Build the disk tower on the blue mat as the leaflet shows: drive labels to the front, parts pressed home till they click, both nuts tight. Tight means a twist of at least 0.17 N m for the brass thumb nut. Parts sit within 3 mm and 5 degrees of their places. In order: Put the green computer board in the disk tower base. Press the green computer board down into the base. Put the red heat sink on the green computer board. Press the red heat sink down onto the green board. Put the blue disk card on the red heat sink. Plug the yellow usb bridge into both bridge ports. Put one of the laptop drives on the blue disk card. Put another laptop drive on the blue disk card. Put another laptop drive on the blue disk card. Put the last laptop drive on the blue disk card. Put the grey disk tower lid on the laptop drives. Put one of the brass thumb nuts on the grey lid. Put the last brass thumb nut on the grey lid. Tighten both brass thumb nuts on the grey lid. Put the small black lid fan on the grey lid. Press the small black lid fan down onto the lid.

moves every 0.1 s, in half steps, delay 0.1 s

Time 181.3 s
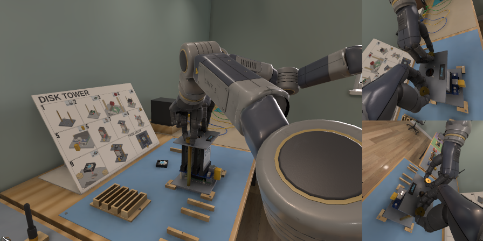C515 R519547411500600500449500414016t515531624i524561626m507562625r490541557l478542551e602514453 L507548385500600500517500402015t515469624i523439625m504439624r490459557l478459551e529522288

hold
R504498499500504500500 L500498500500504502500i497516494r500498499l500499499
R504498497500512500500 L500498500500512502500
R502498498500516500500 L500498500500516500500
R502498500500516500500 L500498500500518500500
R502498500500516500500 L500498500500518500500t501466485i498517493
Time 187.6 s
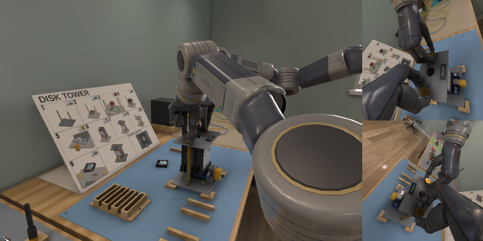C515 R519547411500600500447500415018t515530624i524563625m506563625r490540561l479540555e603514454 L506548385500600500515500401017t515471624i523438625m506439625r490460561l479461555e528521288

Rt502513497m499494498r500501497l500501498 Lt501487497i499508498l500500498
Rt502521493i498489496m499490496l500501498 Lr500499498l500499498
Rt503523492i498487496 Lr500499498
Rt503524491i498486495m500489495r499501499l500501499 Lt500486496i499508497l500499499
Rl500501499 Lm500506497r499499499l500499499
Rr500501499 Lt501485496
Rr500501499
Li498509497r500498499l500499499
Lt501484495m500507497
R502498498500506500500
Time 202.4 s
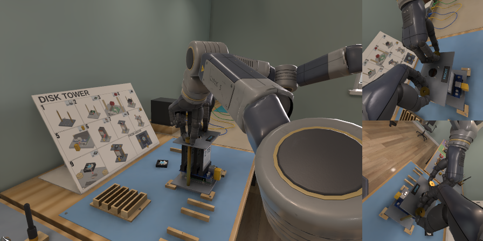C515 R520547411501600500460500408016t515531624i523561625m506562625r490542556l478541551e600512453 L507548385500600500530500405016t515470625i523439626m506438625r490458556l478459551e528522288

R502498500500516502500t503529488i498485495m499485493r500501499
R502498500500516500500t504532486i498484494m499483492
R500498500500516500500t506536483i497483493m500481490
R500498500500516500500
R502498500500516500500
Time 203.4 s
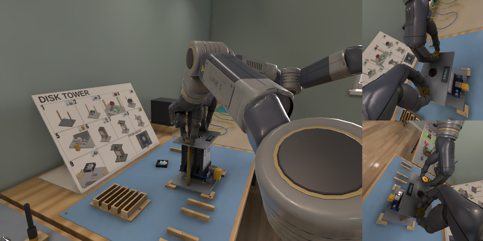C515 R520547411501600499435500424016t511531624i525560625m507563625r490543556l478542550e605514455 L507548385500600500530500405016t514470625i523439626m505438625r490458556l478459551e528522288

R500500500502516500500t511536483i496484493m497479489
R502498502500516500500t512536483
R502498500500516500500i496483493m502484492
R500498498500510502500i495480492m505489495
hold
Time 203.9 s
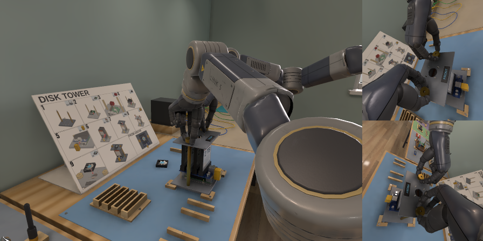C515 R520547412501600500425501434011t511533623i526562625m501557623r490543555l478542550e608514456 L507548385501600500530500405016t514470625i523439626m505438625r490457556l478459551e528522288

Rt511533484i494477490m502488493
hold
Rt508527488i494481492m501490495 Lt501483495i499508498m500506498
R505488493t503511497i496493498m501497499 L502488500t500493498i500503499m500502499
R505478493t500499500i499501500m500501500 L502478500t500501500i500499500m500499500
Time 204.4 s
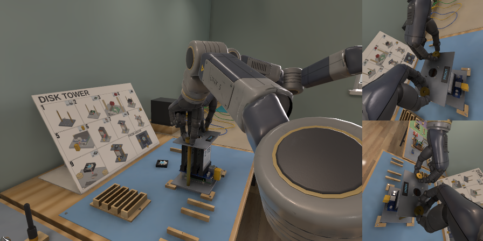C515 R519547412500600500424500435012t513533623i528562626m504557623r490543555l478542550e608514456 L507548385501600500530499405016t514470625i524439626m505439625r490457556l478459551e528522288

R505468493t500498500i500502500m500502500 L502470500t500502500i500498500m500498500
R507468493t500497500i500503500m499503500 L504470499t500502500i499497500m500496500
R504482497500500500500t500492501i499507500m500508501r500499502l500499502 L504484499t500507500i500492500m500492500r500501502l500501502
Rt501491501i498507500m501510501r501496504l500499503 L500494500i500492500r500501504l501503503
Ri498504500m502509501r500499505l500499504 Lt501504499m501495500r500503505l500502505e496492499
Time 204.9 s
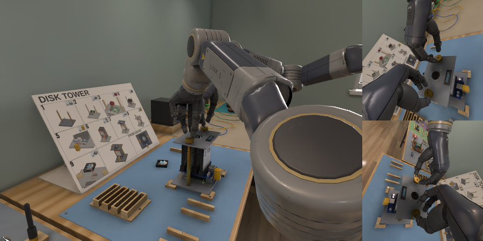C515 R520542411500600500424500435023t513528624i526568626m504563625r490542557l478542551e607512457 L507542385500600500530500405028t514476625i523433626m505432625r490458557l478459552e527519289

Rr500499503l501498506 Lt501501499r500501506
Rt501499500r500501505l501499503 Ll501500503
Ri499500500l501500502 Lt500499500r500499503l501500502
Rt501501500i499498500r500500505l501499503 Lt500497500i500502499m500502500r500500503l501500503
R502500498500494500500t501506499i499496499m500498499r500499502l501499502 L502500498500506500500t500495499i500504499r500500502l500500502
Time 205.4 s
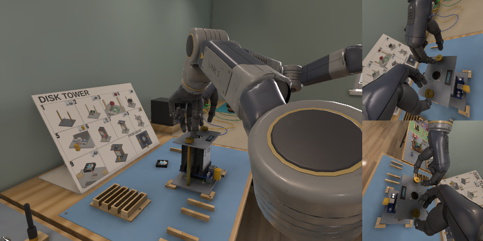C515 R519542411500600500424500435033t515523624i524571626m506570625r490541564l478540557e607512457 L506542385500600500530500405033t515477624i524429626m506429625r490459564l479461558e526518289

R502502498500486500500t500502500i500498499m500499500r500499502l500499502 L502502498500512500500t500498500i500501500
R502504498500478500500t500505499i500497499m500497499r500499500 L502502498500520500500t500495499i500502500m500502499
R503504495500476500500t499498500i500501500m500500501 L502502500500526500500t500501500i500499500m500500501
R504508497500482500500t500498501 L502502500500528500500m500500501
R502512498500488500500 L504502497500524500500t500503501
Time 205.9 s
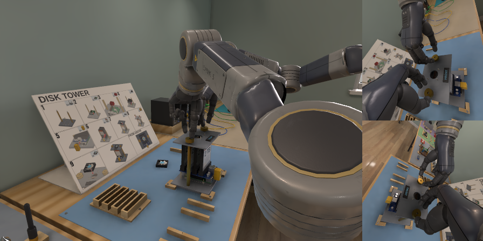C515 R520543411500600500434500425025t515527624i524567625m506568625r490540566l478539560e605512456 L506543385500600500517500401025t515473624i524432625m506432625r490460566l479461559e526518289

R502516498r500501500e495500497 L504506497500516500500
R504518497 L502512498500508500500
R502512502 L502518500500504500500
L502518500
R502500500 L502512500
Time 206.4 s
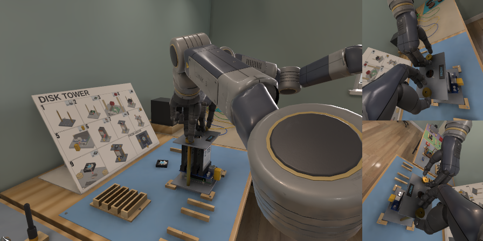C515 R520547411500600500438500422030t515525625i524569625m506569626r490540566l478539560e605513455 L507546385501600499503499400029t515476624i524431625m506431626r490460566l479461559e527519290

L502504498
hold
Rt500505500i500498501m500496500 Lt500496500i500502501m500505500
Rt500506500i500496501m500494500 Lt500494500i500504501m500506500
Rt500506500i500495500m500494500 Lt500494500i500505500m500506499
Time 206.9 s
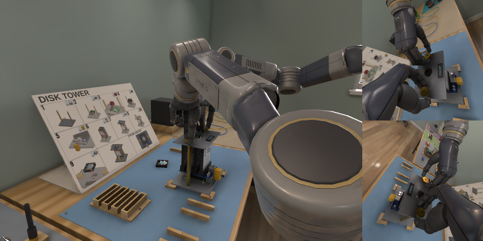C515 R520547411500600500438500422026t515527625i524568626m506567626r490540566l478539560e605513455 L507547385501600499503499400025t515474625i524432626m506434626r490460566l479461559e528520289

Rt500501499i500493499m500494499 Lt500495500i500507500m500506500
Ri500493499m500499499 Lt500500499i500507499m500501499
Ri500495500 Li500504499
Rt500508499i500499500m500496499 Lt501491498m500505498
Rt501514497i499498499m500493498r500500497l501500497 Lt501484496i499505498m499508497r500500497l501500498
Rt501515496i499496498m500493497 Lt501484496
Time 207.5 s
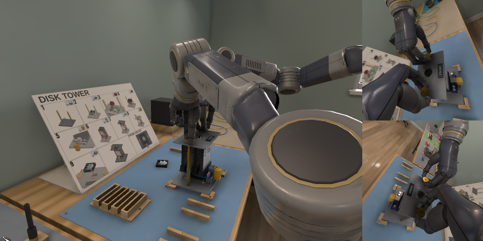C515 R520547411500600500438500422019t515528624i524561626m506563625r490540566l478539560e605513455 L507547385501600499503499400019t515472624i524438626m507437625r490460566l479461559e528520290

Rt501515496i499494498m500492497r500500497 Li499506498m500508497r500500497l501499497
Rr500500497l501501497 Lm500508497r500500497
Ll501500497
Rt500514496r500500497l500500498 Lr500500497l500500498
Rr500500497l500500498
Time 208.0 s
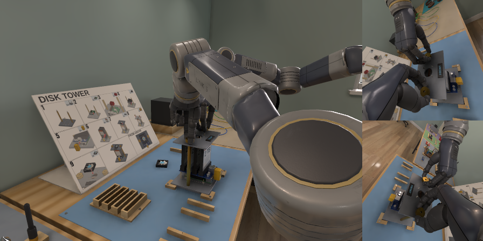C515 R520547411500600500438500422017t516530624i524561625m507563626r490540560l479540555e605513455 L507547385501600499503499400017t515470624i524438625m506437626r490460560l479461555e528520289

Lt502484496r500499497l500500498
Li498506498m500509497l500499498
Rr499501498l500501498 L500496498r500499498l500499498
Li498507498r500499498
L500498500t501484495l500499499
Rr500501499l500501499 Lt501483495m499510496r499499499
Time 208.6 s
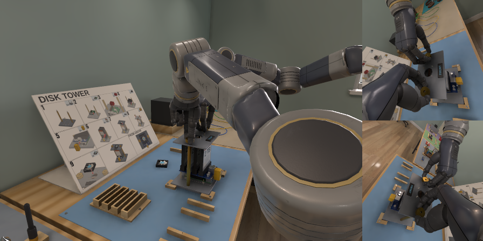C515 R520547411500600500438500422017t516530624i524561625m507563626r490541557l479541552e605513455 L507547385501600499503499400017t515470625i524438625m507437626r490458557l478460552e527520289

Lt501482494i499508497r499499499l500499499
Rt501520493i498492497m499489495r500502500l500501500 Lt502480493i499509497m499511495
Rt502527490i498488496m499485494
Rt502528489r500501500
hold
Rm499485493
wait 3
R502498498500504500500
R502498498500510500500
R502498498500514500500
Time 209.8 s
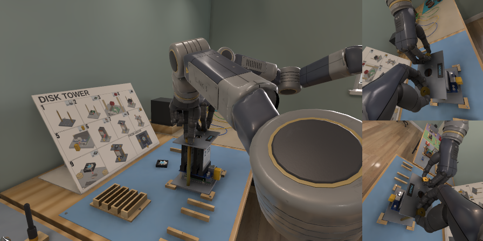C515 R520547411500600500437500422015t515531624i524559625m505563626r490543556l478542551e605513455 L506547385501600499503499400017t515470624i524439625m506438626r490457556l478458551e527520290

R502498500500516500500
R502498500500516500500t504531487i497489495m500483492
R502498500500516500500t505534485i497487495m500480491
R502498500502516500500t506537482i497486493m500478489
R500498500502516500500
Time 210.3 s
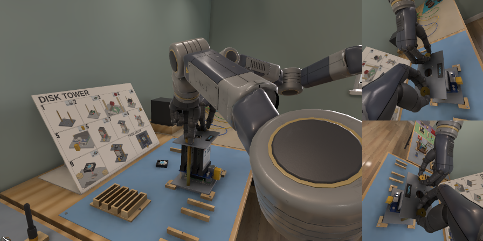C515 R520547411501600499427500432014t513531624i523558624m505563626r490543556l478542551e607514456 L506547385501600500503499400016t515470624i524438625m506438626r490457556l478458551e527520290

R500498500500518500500i498487494
R502498500500518500500e505496505
R502498500500516500500
R500498500500516500500
R500498500500518500500t510537482m500477488
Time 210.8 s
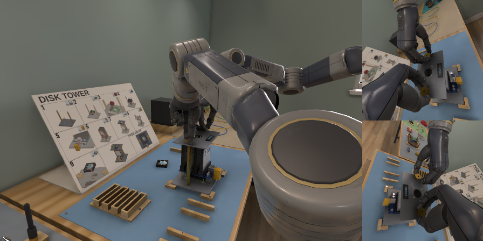C515 R520547411501600500417500444013t512532624i524557624m505564626r490543556l478542551e609514457 L506547385501600499503499400016t515470624i524438625m506437626r490457556l478458551e527521290

R502498500500518500500
R502498500500516500500
R502498500502516500500 Lt501481494
R502498500502514500500
Rt513537482
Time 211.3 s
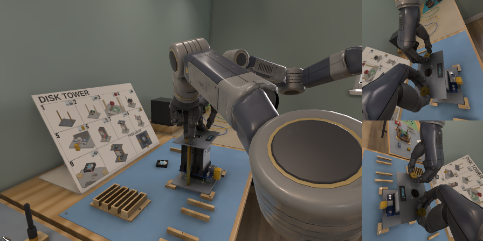C515 R520547411501600500409501458014t510532624i525557624m508565626r490543556l478542551e610514457 L506547385501600499503499400016t515470624i524438625m506437626r490457556l478458551e527520290

hold
hold
Rt508522492i497493497m498485494 Lt500489497i499505499m500506498
Rt500502500i500499500m500498500 Lt500499500i500501500m500501500
Rt500499500i500501500m500501500 Lt500501500i500499500m500499500
Rt500498500i500503500m501502500 Lt500503500i500498500m500498500
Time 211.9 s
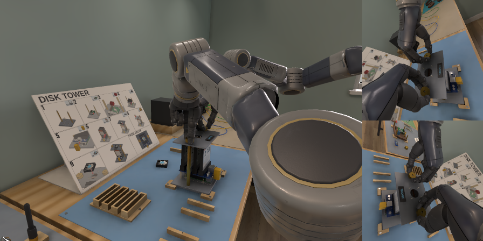C515 R520547411501600500409501460015t511531624i525557624m507565626r490543556l478542551e610514457 L506547385501600500503500400018t515470625i524438626m506437626r490457556l478458551e527520290

Rt500497499i500504499m500503499 Li500497499m500498499
Ri500503500m500503500
Rt500498500m500502500
Rm501500500 Lm500499500r500501501l500501501
Rt502499500i499501500m500498499r500498502l500499501 Li499500501r500503503
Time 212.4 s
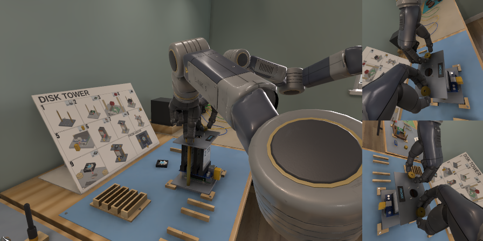C515 R520547411501600500408501460024t510527623i526562624m508569626r490543556l478542551e609514457 L506547385500600499503499400024t515473625i525434625m506434625r490457556l478458551e527520290

Rt503500501i499502501m499498500r500499504l501498505 Lr500502506l501502505
Rt504500501i499503501m498498500r500499503l500499503 Ll501501504
Rm499499500r500499506l501499505 Lt500499500
Rt502501500r500499505l500499504 Lr500500502l501501503
Rt501498500i499504500m500502499r500499505 Lt500502500i500497500m500498500r500500502
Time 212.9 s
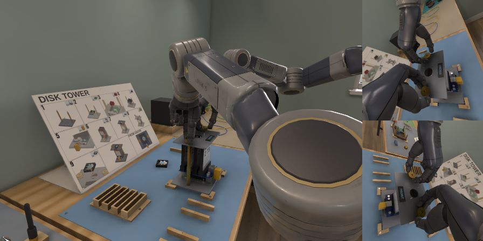C515 R520547411501600500408501460025t514527625i524565625m507567626r490541562l478540556e609514457 L506547385501600499503499400024t515473624i524434626m506434625r490460562l478460556e527520290

R502496498 L502496498r500500502l501501503
R502494500l501500501 L502494498m500498500r500500502l500500502
R500494502 L502494500r500500502
R500496502500492500500 L502496502500496500500
R500498500500476500500e494494499 L502498500500488500500
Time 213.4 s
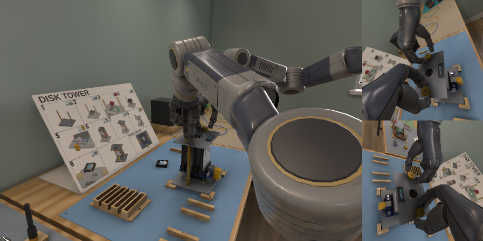C515 R519546411501600500409501459029t515525625i523569625m507569625r490540566l479539559e609514457 L506546385501600499503499400028t515475624i524431626m506431625r490460565l479461559e527520290

R502500500500456500500 L502498500500480502500
R502500500500436500500 L502498500500470502500e503500491
R502500498498424500500 L504500499500464500500
R502498500498420500500 L502500498500462500500
R502498500500426500500 L502500498500466500500
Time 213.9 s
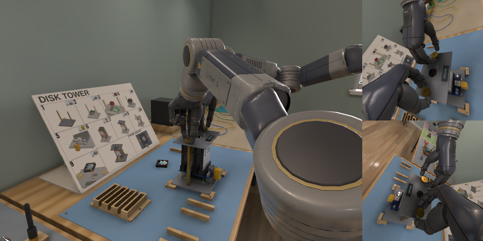C515 R519546411501600500448500414029t515525625i523569625m507569625r490540566l479539559e602512454 L506546385500600500532500405028t515475624i524431626m506431625r490460566l479461559e528521288

R502498498500442500500 L502498500500474500500
R502500498500462500500 L504500499500484500500
R502502500500482502500 L504502499500492500500
R502504500 L502504500
hold
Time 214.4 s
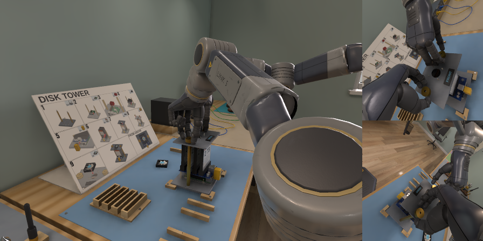C515 R519547411500600500477500403029t515525625i523569625m507569625r490540566l479539559e595510450 L506547385500600500545500411028t515475624i524431626m506431625r490460566l479461559e528522289

hold
Rt500504500i500498500m500497500 Lt500496500i500505500m500504500
Rt500506500i500496500m500495500 Lt500494500i500506500m500505500
Rt500506500 Li500507500m500505500
Rt500500499i500496500m500495500 Lt500500499i500507500m500505500
Rt500500499i500496500m500495500 Lt500501500i500502500m500505500
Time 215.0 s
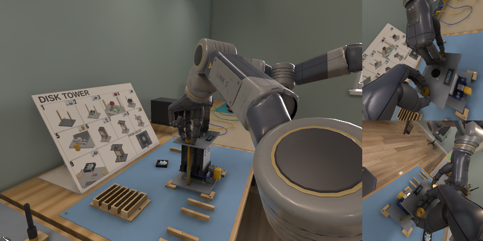C515 R519547411500600500477500403023t515528625i523566625m507565625r490540566l479539559e596510450 L506547385500600500545500411020t515472625i524436626m506436625r490460566l479461559e529522289

Ri500496500m499500500 Lt500498500i500503499m500501500
Ri500496500 Lt501490498i499506498m500502498r500500499
Rt501500500i500498500m500501500 Lt502483496i498509497m500505497r500500497l501499498
Rt501506499i500498499m500496499r500500499 Lt502482495i498510497m500507497
Rt501511497i499496498m500493498r500500497l500500497 Li498511497m499508497r500500497l501499497
Rt500509498i499497499m500495498 Lt502486496i498509497m499506498r500500497
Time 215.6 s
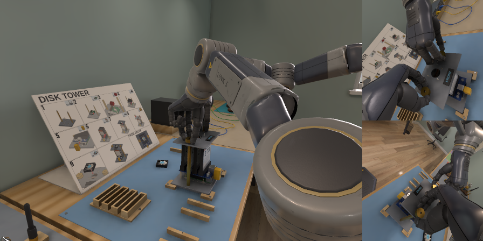C515 R519547411500600500477500403021t515527624i524562625m506563625r490540566l479539559e596510450 L506547385500600500545500411017t515470624i524438626m507438625r490460563l479461558e529522289

Rt500509498i499496499m500495498r500500497 Ll500500498
Rt500511498i499495499m500494498r500500497l501501498 Lr500500497l500500498
Rt500512497r500500497l501501498 Li499509497l500500498
Rr500500497l500501498
Rt501514496i499494498m499493497r500500497l500500498 Lr500499498l500499498
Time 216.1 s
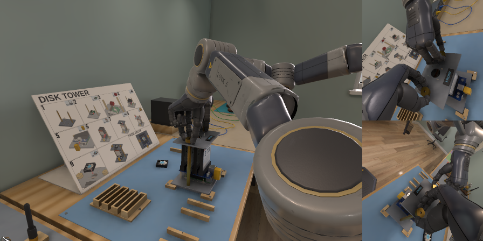C515 R519547411500600500477500403018t515529624i523561625m506562625r490540561l479540555e596510450 L506547385500600500545500411017t515470624i524439626m506438625r490460559l479460554e529522289

Rt502523492i499489496m499488495r500501498l500500498
Rt502529488i498486494m499485493r500501498l500501498
Rt502531488i498485494m500484493 Lr500499498l500499498
Rt502531488m500483493r499501498l500501499
Rt503533486i497485494m499482492
R502498500t503535484i496484494m498481491r499501499l500500499 Lr500498499
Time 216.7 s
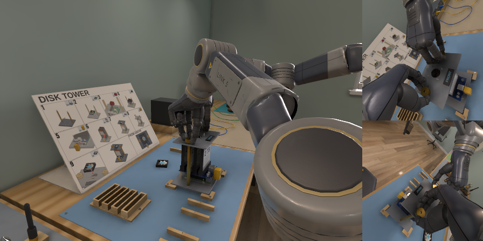C515 R519547411500600500477500403016t516530624i524559624m507562625r490541557l478541552e596510450 L506547385500600500545500411016t515470624i525439626m506438625r490458556l478458551e529522289

Rt504538482i496484493m499480489r500502499
R502498498500502500500i497482493m501481490
R502498498500506500500e501494504
R502498498500512500500
R501498496500516500500t503536483
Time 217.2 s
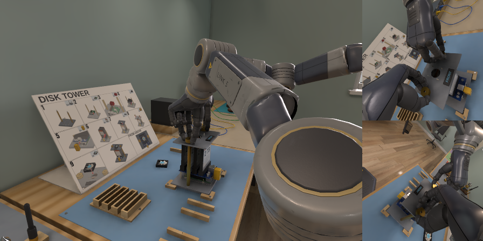C515 R520547411501600500475500403012t515532624i526558625m500558624r490543556l478541551e596510451 L506547385500600500545500411016t515470625i525439626m506438625r490457555l478458551e529522289

R501498496500516500500
R501498496500516500500
R501498496500516500500i494483492m505482490
R501498496500516500500
R501498496500516500500
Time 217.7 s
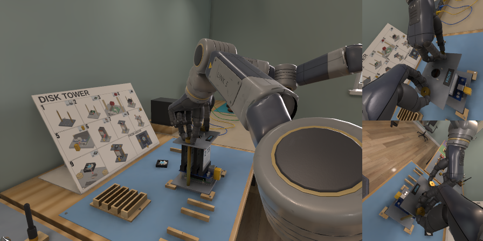C515 R519547412501600500460500408012t514532624i527558625m502559625r490543556l478541551e600511453 L506547385500600500545499411016t514471625i525439626m506438625r490457555l478458551e528522289

R502498498500516500500t504534484i494483492m498482491
R504498497500516500500
R504498497500516500500t506537482i494482492m496480490
R502498500500516500500
R502498500500516500500t509534484i494484493e507496507
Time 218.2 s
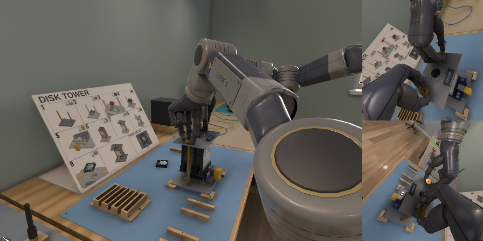C515 R519547411501600500446500416013t510531623i526557624m508563626r490543556l478541551e603513454 L506547385500600500545500411016t514471625i525439626m506438625r490457555l478458551e529522289

R500498498502516500500t510527489i494489495m498482492l500501500
R500498500502516500500t511526490i495490495m498483492
R502498500500516500500m498484493
Rt511531487i497485494m498483492
Rt512534484i497483493m498481490
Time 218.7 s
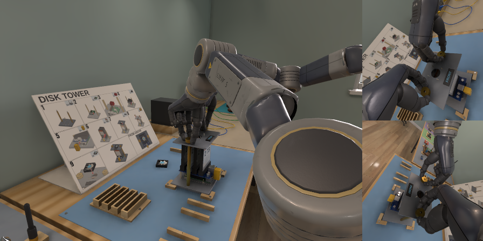C515 R519547411501600500435500424015t510530624i524559624m507562625r490543556l478542551e605513456 L506547385501600500545500411016t514470625i525439626m506438625r490457555l478458551e528522289

R502498500500502500500t513538482i496482492m497479489
Ri496481492
Rt514537482
Rt511531487i497484493m505485492 Lt502488497i498507498m500504498
Rt503512497i497493498m503496498 Lt501495499i499503499m500502499
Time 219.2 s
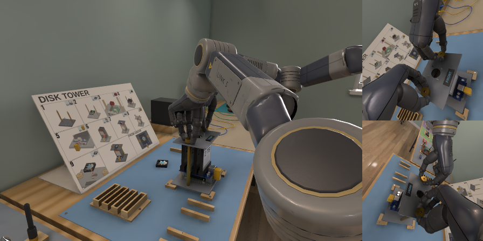C515 R519547411501600499434500425012t513531623i525560625m500556623r490543556l478542551e606513456 L506547385500600500545499411017t514471625i525439626m506438625r490457555l478458551e528522289

R502498498t498499500i499500500m499502501 Lt500501500i500499500m500499500
Rt498498499i499500499m497503500 Lt500502500i500498500m500498500
Rt499497499i499502499m498504500 Lt500503500i500497500m500497500
Ri499502500m499504500 Li500497500m500497500
Rt501498500i499502500m500502500r500499501l500499501
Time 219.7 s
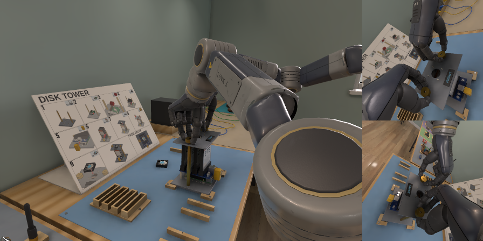C515 R519547411501600500434500425020t511528623i524563625m500561624r490543556l478542551e606513456 L506547385500600500545500411023t514474625i524436626m506436625r490457555l478458551e528522289

Lt501499500i500497500r500502504l500501504
Rm501500500 Li500499500r500501503l500501503
Rr500500501 Lr500502506l501502505
Li499500500r500501503l500500503
Ll500499503
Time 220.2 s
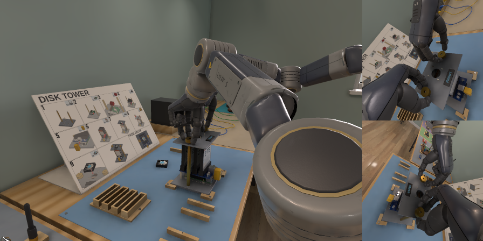C515 R519547411501600500433500425022t512526623i523565625m500562624r490542557l478541552e606513456 L506547385500600500545500411024t515473625i524434626m506434625r490458559l478460554e528522289

Lr500500502l500500502
Rt501498501i500503500m502505501r500498503l501498502 Lt500502500i500498500m501497500
Rt502498501i501503500r500497504l501499503 L502496500r500500502
R502496500t502499501i501503500m503505501r500499506l501499506 Lr500500502l501500501
R502494498t502500500m503503500 L502496498m500499500
